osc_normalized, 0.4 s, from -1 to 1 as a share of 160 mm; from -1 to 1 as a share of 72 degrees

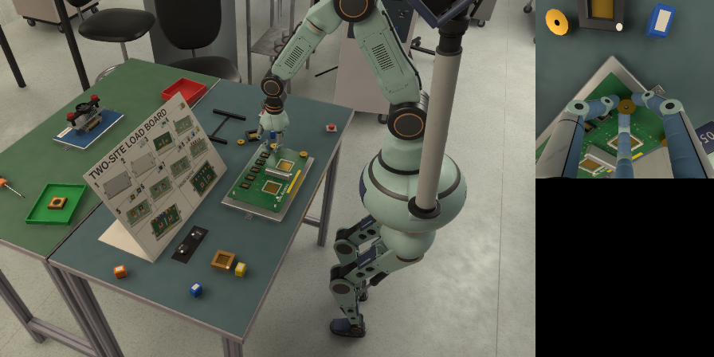R 382 -24 46, 0 0 -100, -100 -8 0, 19, tips 0 -16 146, 18 9 146, -14 7 146. Base. Camera 161 1122 987, 15 -71 -68, -98 -21 1

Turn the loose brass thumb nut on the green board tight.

[0.000, 0.000, 0.000, 0.000, 0.000, 0.000, 0.54, 0.000, -0.092, 0.022, 0.099, 0.065, 0.033, -0.113, 0.044, 0.029, 0.000, 0.000, 0.000]
